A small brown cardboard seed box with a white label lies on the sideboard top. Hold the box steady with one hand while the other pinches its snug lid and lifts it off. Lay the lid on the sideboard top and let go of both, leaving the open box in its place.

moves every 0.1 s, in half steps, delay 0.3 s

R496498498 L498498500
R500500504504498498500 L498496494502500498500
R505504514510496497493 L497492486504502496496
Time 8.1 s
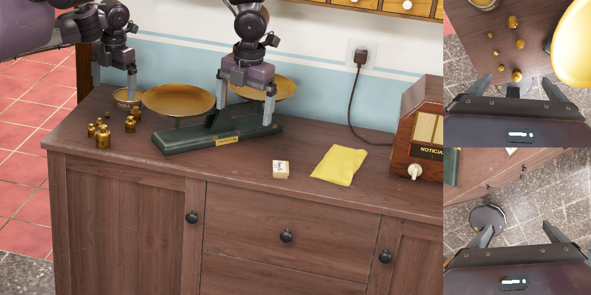C529 R525683615500600500583500445110e496575558 L442714699500600500583500445110e360676664

R512510523518492495500 L498484474506506494500
R519516535523488492495 L501474458509508489495
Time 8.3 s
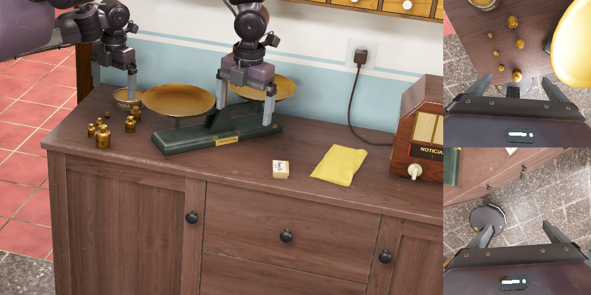C529 R525683616500600501584500445110e496575557 L442713699500600500583500445110e360676664

R521520542527484490500 L508470447515512483500
R522520544529484490495 L515476443518514480495
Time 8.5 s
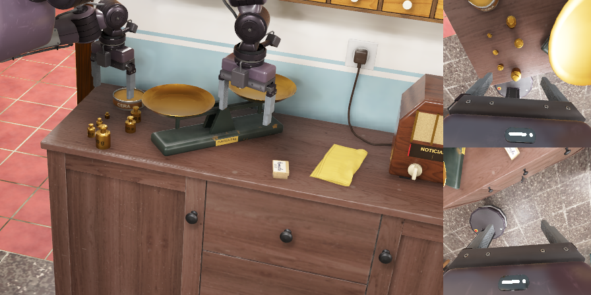C529 R526685618502600507585502447103e496576556 L442712696503600502582499443106e358677664

R522518544531484489500 L525484442520514478500
R522520544531486489495 L534494445518516478495
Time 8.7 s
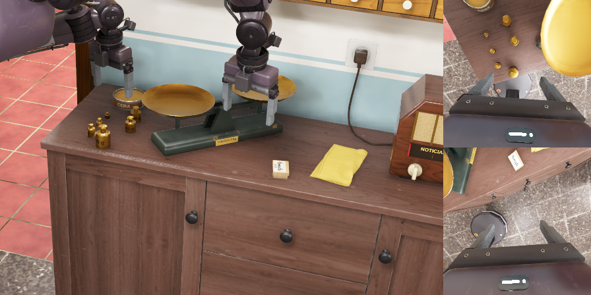C529 R529687623504598517588504453098e496578555 L443709691509599508580497439101e353678664

R524520544529486492500 L540500451518516478500
R524518546529484492494 L544506452518516476495
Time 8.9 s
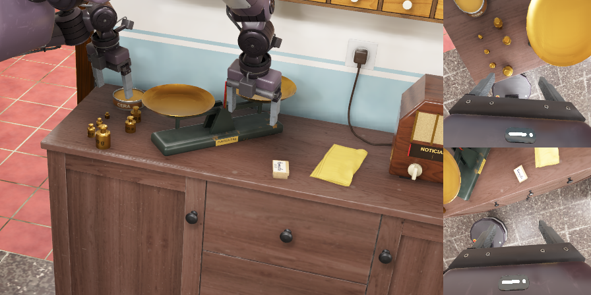C529 R532689628507596529591506459093e496580553 L446707684517597515576496435096e350678666

R524520548529484490500 L546510454518516476500
R524522550529484490492 L548512454518516478496
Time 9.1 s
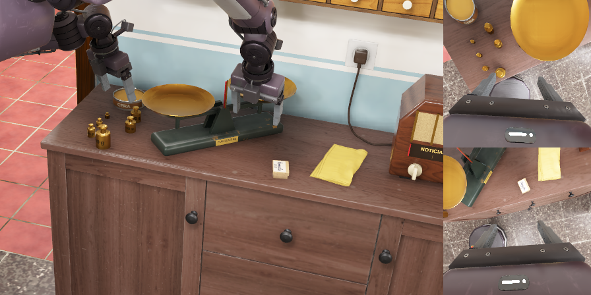C529 R535692633508592540593507465088e497584552 L451707678526594520571495430091e348677670

R529526556527482490500 L551516456518516478500
R535530563525482490490 L553518456518516476495
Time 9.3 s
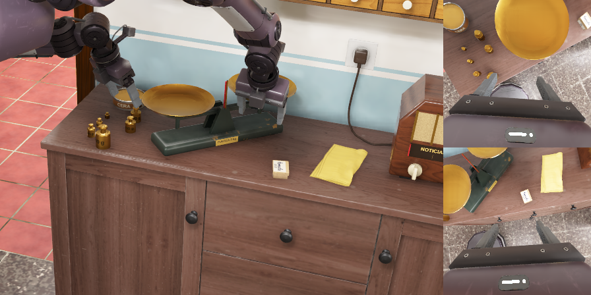C529 R538694638508586550596508472082e498589552 L456708673536590525567494426086e349675676

R539536567517484491500 L555518457518516476500
R544542569505486492494 L555518457518516478496
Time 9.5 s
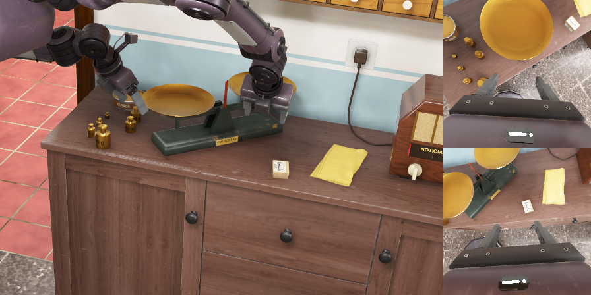C529 R541697644507580559598507479074e500597552 L462710669544585529562495421082e353673682

R539540565497488492500 L551518460518514478500
R529534560492488495497 L547518462518514480500
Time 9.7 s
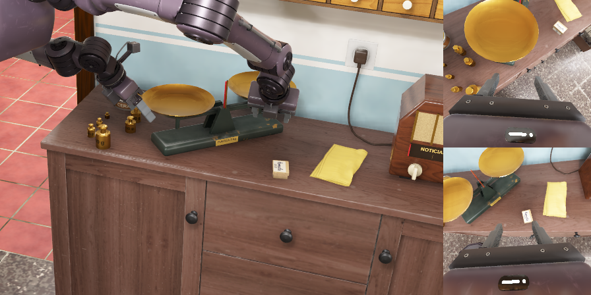C529 R546702652506575565599505486064e501611554 L468712664553578532556496417077e359669687

R520524545492492497500 L536512471515512485500
R510514527494496496500 L522506478509508489500
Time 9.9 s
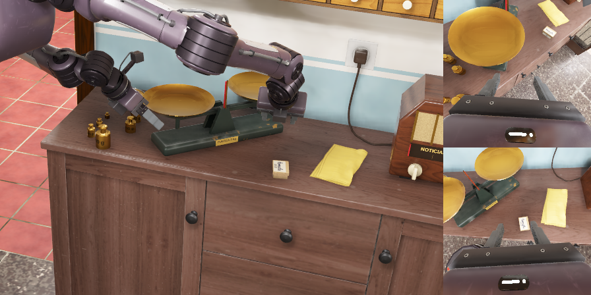C529 R551707659505576565600502491058e501625561 L474715659561571535552497414073e366666688

R503506510 L509502487504504494500
R498500502 L499500492
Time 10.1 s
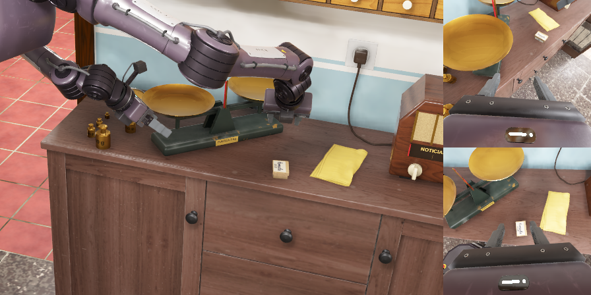C529 R554710665503578563600501494055e502631569 L479716656567565536547500412073e371664687

R498498498500500500500
hold
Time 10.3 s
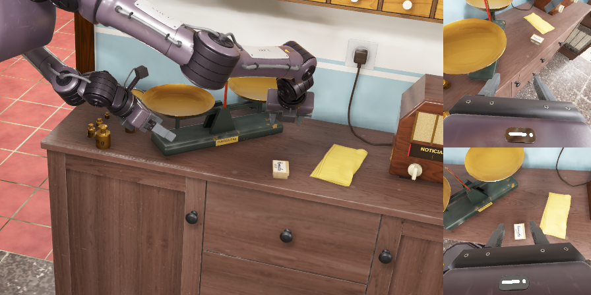C529 R555711666503579562600500495055e503632571 L481717655569563536546500411073e373664687

hold
hold
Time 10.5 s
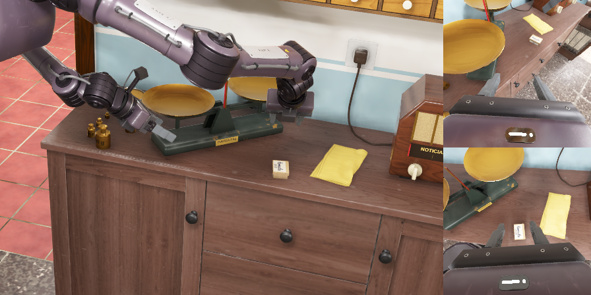C529 R555711666503579562600500495055e503632572 L480717654569563536546500411073e373664687

R496496500
R494494498 L494496500
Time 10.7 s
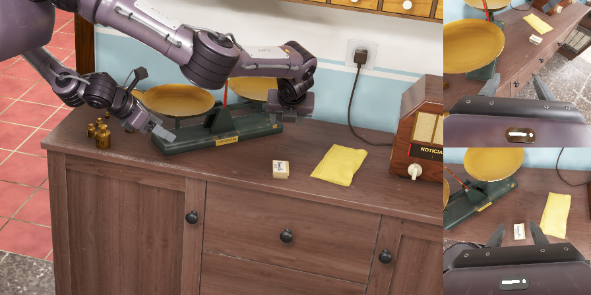C529 R555711666503579562600500495055e503632572 L481717654569563536546500411073e373664686

R494494496
hold
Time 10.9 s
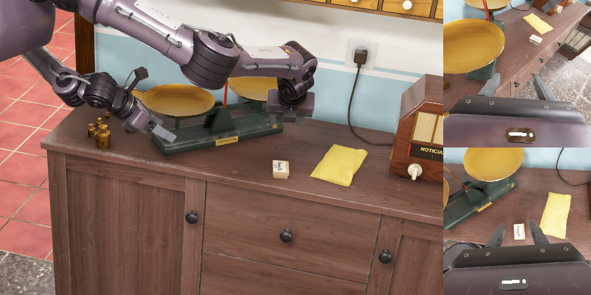C529 R555711667503579562600500495055e503632572 L481717655569563536546500411073e373664686

hold
hold
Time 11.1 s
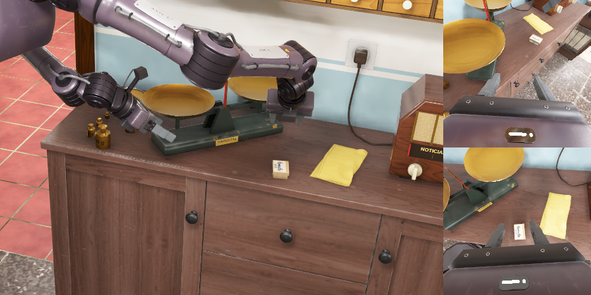C529 R554711666503579562600500495055e503632571 L480717655569563536546500411073e373664687

R496500500 L498502498
R496512500e502516506 L498514498e502514500
R496528498e502532506 L496528498e502530502
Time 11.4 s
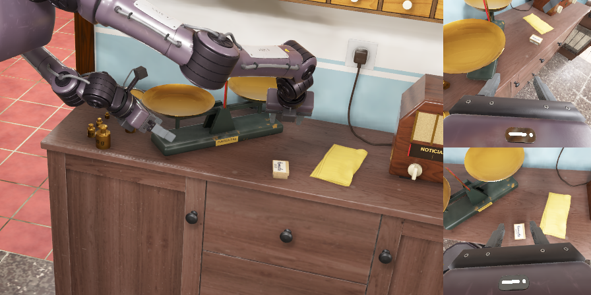C529 R554711666503579562600500495055e503632571 L480717655569563536546500411073e373664687

R496542498e500544506 L496542500e500542498
R498550500e499550510 L498550500e500546494
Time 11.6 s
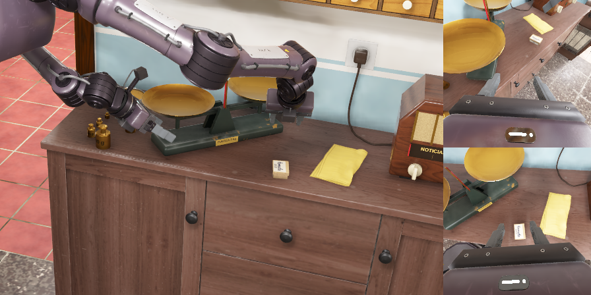C529 R554712666503579562600500495055e503633572 L480718655569563536546500411073e373665687

R496548498e499550510 L498548500e500546494
R496538498e500544506 L498540498e500542496
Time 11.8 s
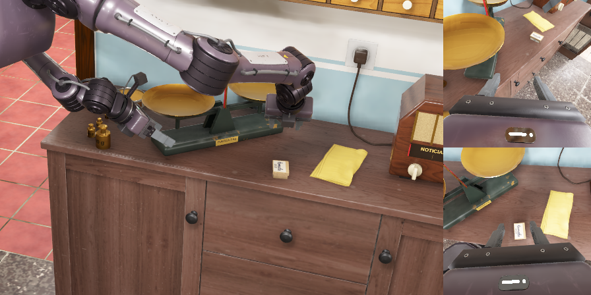C529 R554717666503579562600500495055e503638572 L480723655569563536546500411073e373669687

R496534498e500540506 L496538498e500540498
R496534498e500540506 L496534498e500540500
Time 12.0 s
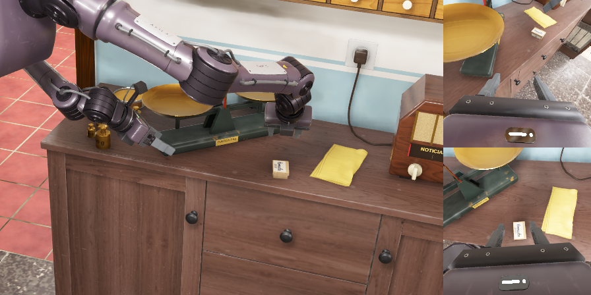C529 R554723666503579562600500495055e502643572 L480729655569563536546500411073e373674686

R498536498e500542506 L498536500e500540498
R498536500e501542508 L498538500e500540498
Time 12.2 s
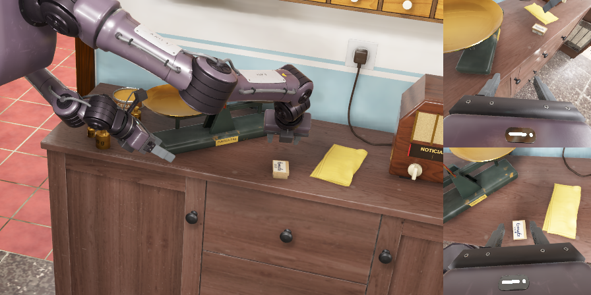C529 R554726666503579562600500495055e502645572 L480732655569563536546500411073e373676686

R496528500e502538504 L498530500e500540500
R496512498e502526502 L498514500e500528504
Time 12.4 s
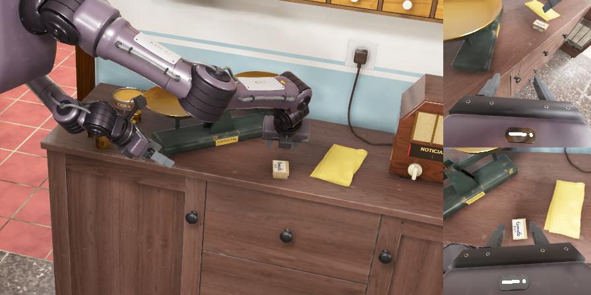C529 R554731666503579562600500495055e503652572 L480737655569563536546500411073e373683686

R498500498 Le500512502
L496496498
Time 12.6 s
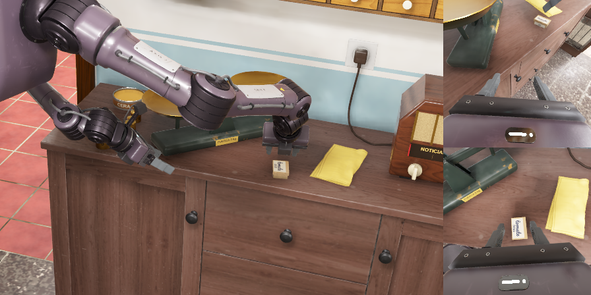C529 R554735666503579562600500495055e503656572 L480741655569563536546500411073e373687687

hold
hold
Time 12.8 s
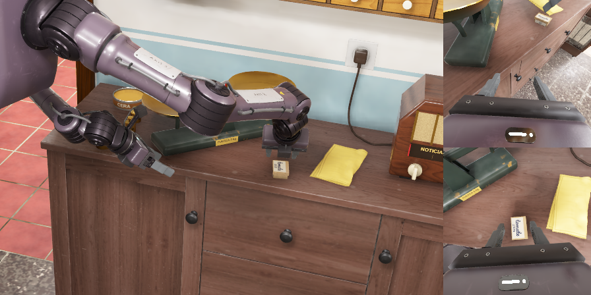C529 R554736666503579562600500495055e503657571 L480742655569563536546500411073e373689687

R498508506
R499518510 L500500498
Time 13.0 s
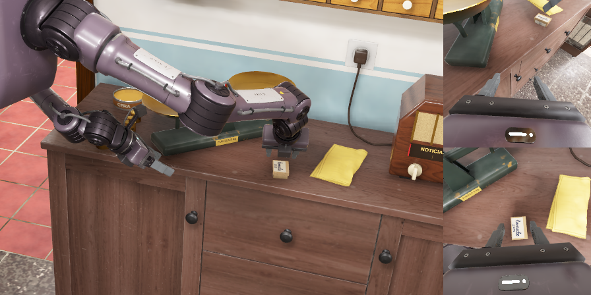C529 R554735666503579562600500495055e503657571 L480741655569563536546500411073e373689687

R499530512
R501536510 L500500500
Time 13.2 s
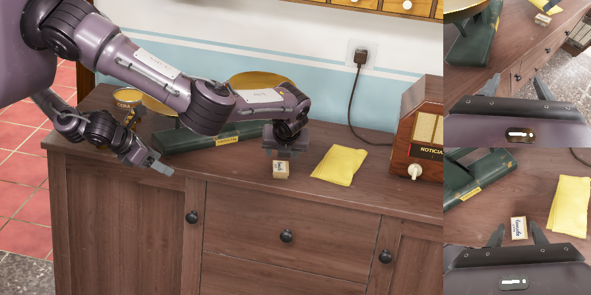C529 R555736666503579562600500495055e503657571 L480742655569563536546500411073e373688687

R498530506 L500500500
R496520502 L500500498
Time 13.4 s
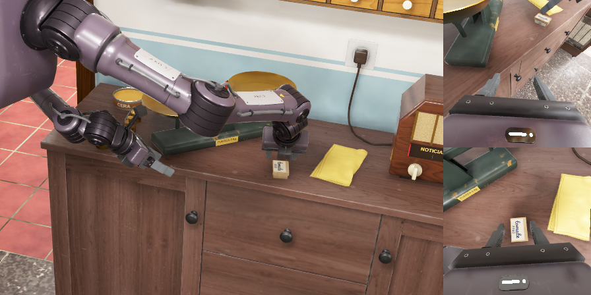C529 R555740668503579562600500495055e503659575 L480742655569563536546500411073e373689687

R496510498
hold
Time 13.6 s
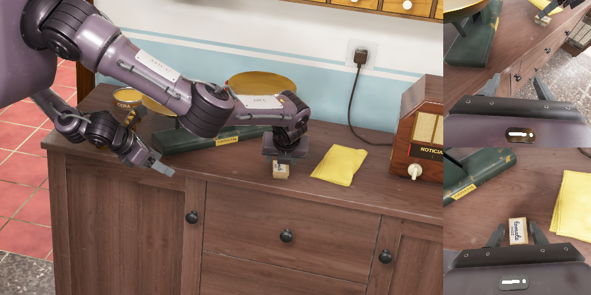C529 R555744669503579562600500495055e502661577 L481742655569563536546500411073e373689687

hold
R498496500500500500497
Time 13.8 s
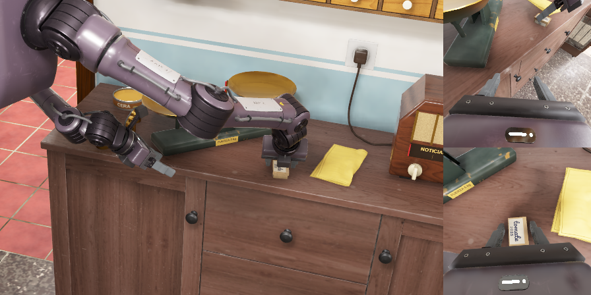C529 R555745669503579562600500495055e502662578 L481742654569563536546500411073e374689687

hold
hold
hold
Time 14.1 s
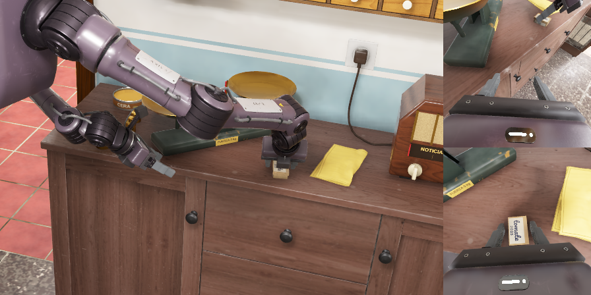C529 R555745669503579562600500495055e502662578 L481742654569563536546500411073e374689687

R496498498500500498497
hold
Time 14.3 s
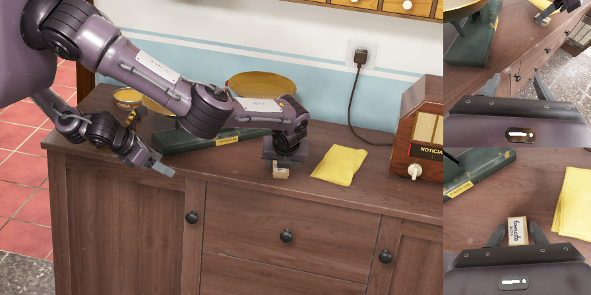C529 R555745669503579562600500495055e502662578 L481742654569563536546500411073e374689687

R498496498500500500497
hold
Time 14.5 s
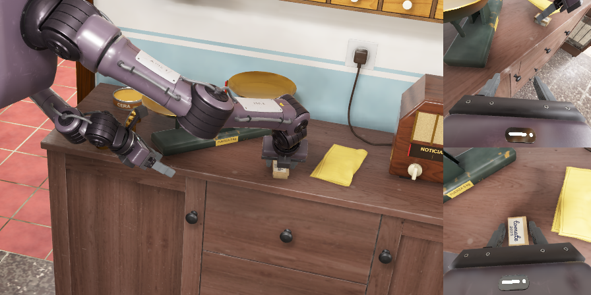C529 R555745669503579562600500495048e502662578 L481742654569563536546500411073e374689687

R496498500500500500497
hold
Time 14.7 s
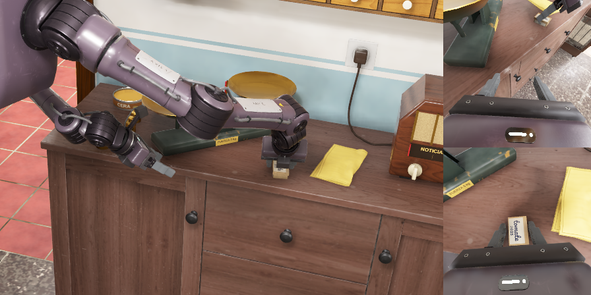C529 R555745669503579562600500495045e502662578 L481742654569563536546500411073e374689687

R496498498500500500497
hold
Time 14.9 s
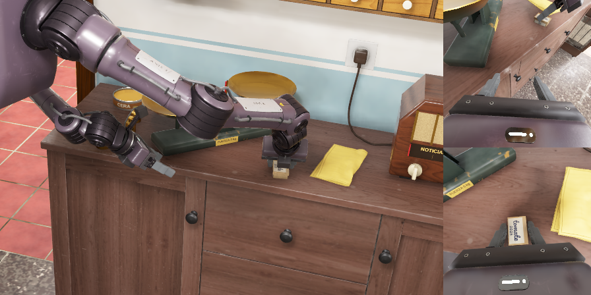C529 R555745669503579562600500495042e502662578 L481742654569563536546500411073e374689687

hold
hold
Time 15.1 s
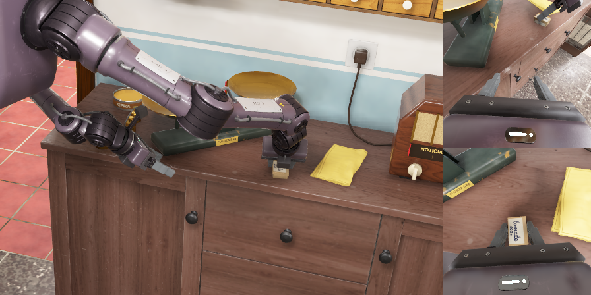C529 R555745669503579561600500495041e502662578 L481742654569563536546500411073e374689687

R494488500
R486480501500498500500
R460482501498490504500
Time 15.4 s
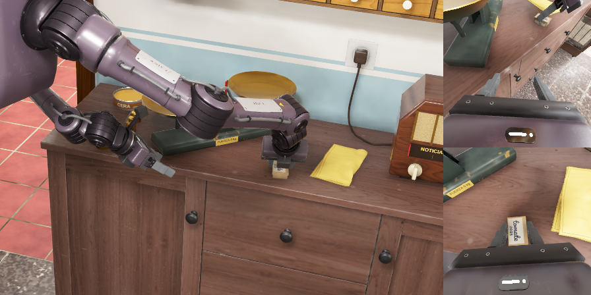C529 R555745669503579562600500495041e502662578 L481742654569563536546500411073e374689687

R432490503499482508500
R410496505499476512500
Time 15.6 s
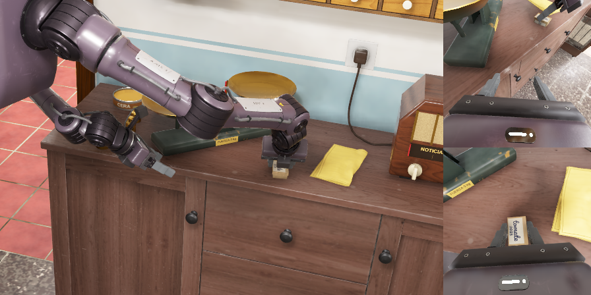C529 R555744669503579562600500495041e502661577 L481742654569563536546500411073e374689687

R398498506497472512500
R398496506497472512500
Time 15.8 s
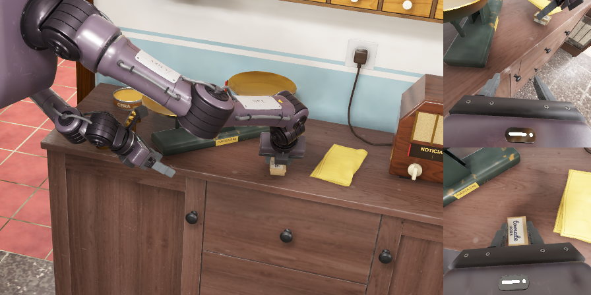C529 R549742670498579561600502500041e502661575 L481742654569563536546500411073e374689687

R398496506497472512500 L498498502
R396496504497472514500 L504500506
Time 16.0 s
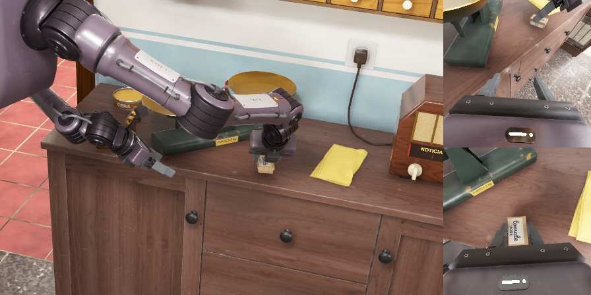C529 R542742670491579560600506507041e502661575 L481742654569563536546500411073e374689687

R398496504497472514500 L511504513
R408496503497474512500 L524508524
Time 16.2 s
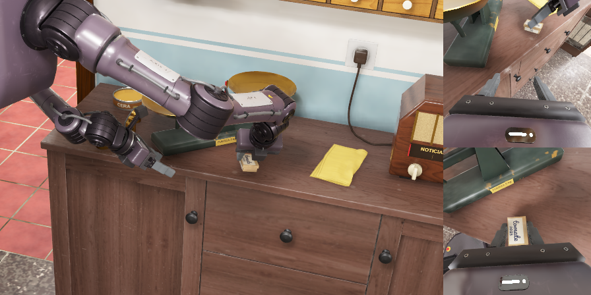C529 R528742671479579557597512520041e502661574 L481742654569563536546500411073e374689687

R420496502499478510500 L535512537
R442496503498484506500 L542514543
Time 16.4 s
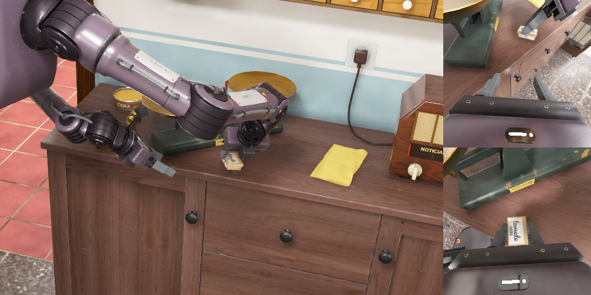C529 R517742672469578553594517530041e502661575 L482742655569563536546500411073e374689686

R464498499498490504500 L543512541
R482498499 L538508529
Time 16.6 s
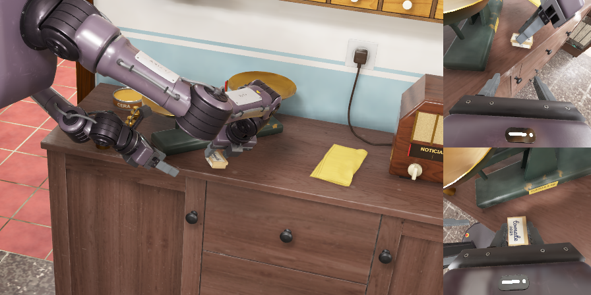C529 R508742672460577549590521539041e501662576 L485744659569563536546500411073e374689685

R492498499500498502500 L530506520
L521502512
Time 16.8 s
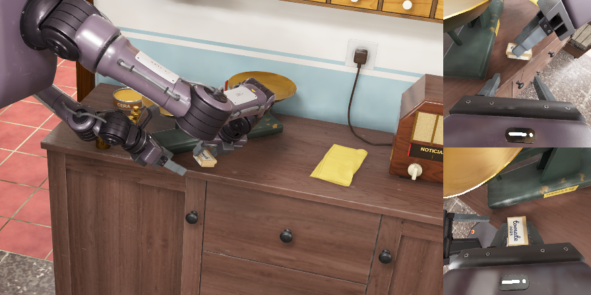C529 R502742673456577547587523543041e501663577 L490745664569563536546500411073e375690683

L515500509
R498498500 L506498506
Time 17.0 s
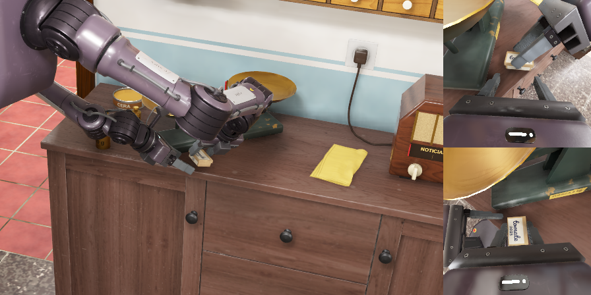C529 R501742672455577546587524544041e501663577 L495746667569563536546500411073e377689681

L500498502
hold
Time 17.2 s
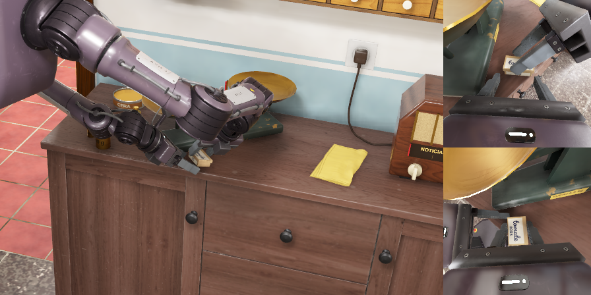C529 R501742672455576546586524544041e501663577 L497747668569563536546500411073e379689680

L498498500500500500497
hold
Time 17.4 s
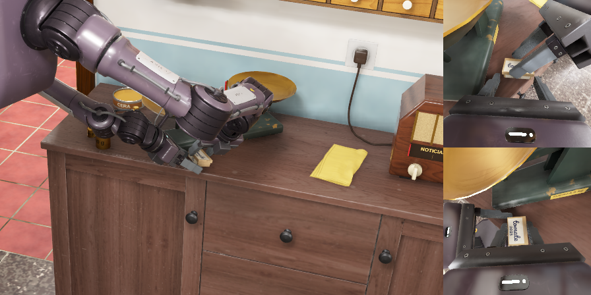C529 R501742672455576546586524544041e501663577 L498747668569563536546500411073e379689680

hold
L496498498500500498497
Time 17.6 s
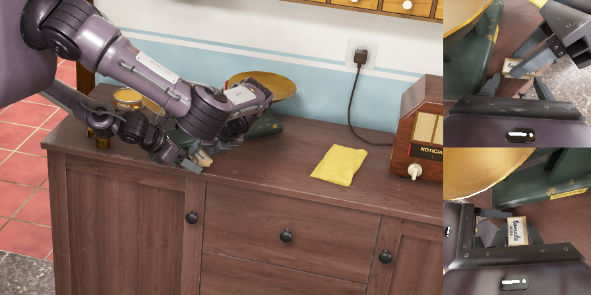C529 R501742672455576546586524544041e501663577 L498747668569563536546500411073e379689680

hold
L498498500500500500497
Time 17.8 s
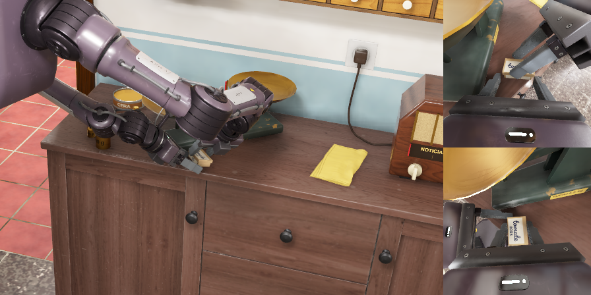C529 R501742672455576546586524544041e501663577 L498747669569563536546500411070e379689680

L498498500
L498498500500500500497
